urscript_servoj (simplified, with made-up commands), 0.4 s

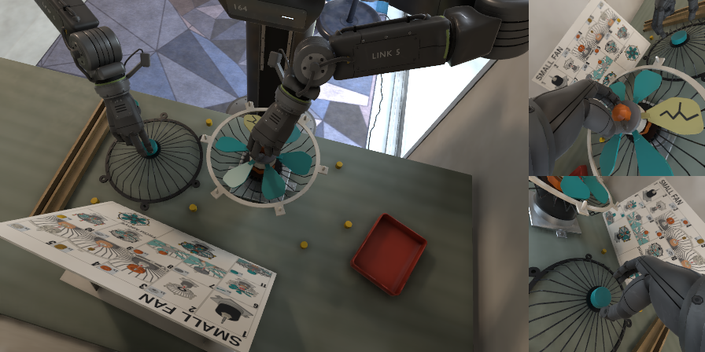R joints 106 65 -114 122 73 -44 29, 480 -192 101, 0 0 -100, 81 58 0, 55, tips 12 5 104, 20 73 106, 5 73 105, -8 34 56, -18 33 50. L joints 118 45 -114 126 72 -54 61, 463 85 160, -2 1 -100, -88 48 2, 22, tips 12 -23 104, 20 -59 105, 5 -57 105, -8 -34 51, -17 -33 47. Torso joints 647. Base. Camera 793 144 732, -42 -7 -90, -25 97 4
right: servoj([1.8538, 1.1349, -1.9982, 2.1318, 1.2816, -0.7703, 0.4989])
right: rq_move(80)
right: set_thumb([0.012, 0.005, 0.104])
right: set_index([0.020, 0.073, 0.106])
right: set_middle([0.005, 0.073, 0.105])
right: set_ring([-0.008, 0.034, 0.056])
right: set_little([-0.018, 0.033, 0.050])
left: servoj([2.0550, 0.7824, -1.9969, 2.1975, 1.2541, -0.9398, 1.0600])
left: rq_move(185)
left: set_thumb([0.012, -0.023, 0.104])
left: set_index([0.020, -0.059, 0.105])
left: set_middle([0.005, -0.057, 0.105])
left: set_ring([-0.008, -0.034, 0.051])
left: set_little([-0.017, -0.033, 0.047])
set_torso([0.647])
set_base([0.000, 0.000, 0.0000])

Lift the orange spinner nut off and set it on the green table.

right: servoj([1.8555, 1.1359, -1.9976, 2.1307, 1.2858, -0.7708, 0.4951])
right: set_middle([0.005, 0.074, 0.105])
right: set_little([-0.017, 0.033, 0.050])
left: servoj([2.2690, 0.3080, -2.1807, 2.0768, 1.4882, -1.3670, 2.2662])
left: rq_move(232)
left: set_thumb([0.015, -0.039, 0.099])
left: set_index([0.019, -0.051, 0.103])
left: set_middle([0.005, -0.048, 0.102])
left: set_ring([-0.008, -0.034, 0.049])
left: set_little([-0.017, -0.033, 0.045])
set_torso([0.646])
set_base([0.000, 0.000, 0.0002])
